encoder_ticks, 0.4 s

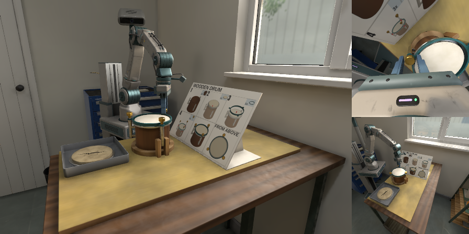R joints 1 17 -18 102 6 62 123, 509 -132 1030, 0 0 -100, 57 -82 0, 34. Torso joints 481. Base. Camera 1157 -790 1252, -64 72 -27, 75 66 0
2062,2239,1838,3212,2118,2751,3451,34,481,0,0,2048

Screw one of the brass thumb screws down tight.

2143,2234,1936,3210,2085,2750,2845,34,481,0,0,2048
